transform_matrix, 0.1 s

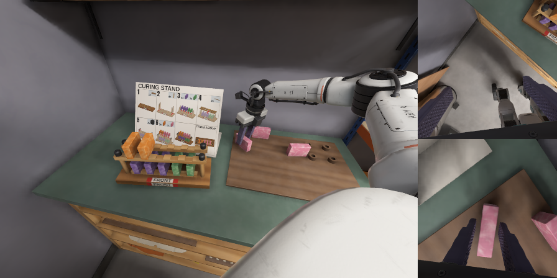R 505 -516 52, 14 -1 -99, -4 -100 0, 41. L 480 216 404, 0 0 -100, 0 -100 0, 128. Base. Head -36 40. Camera 139 -50 533, 62 -45 -64, -59 -81 0
right matrix: 0.989 -0.041 0.141 0.505 -0.041 -0.999 -0.006 -0.516 0.141 0.001 -0.990 0.052; gripper: 0.041
left matrix: 1.000 0.000 0.000 0.480 0.000 -1.000 0.000 0.216 0.000 0.000 -1.000 0.404; gripper: 0.128
base: 0.000 0.000 0.000
head: -0.627 0.697

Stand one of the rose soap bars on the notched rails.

right gripper: 0.000
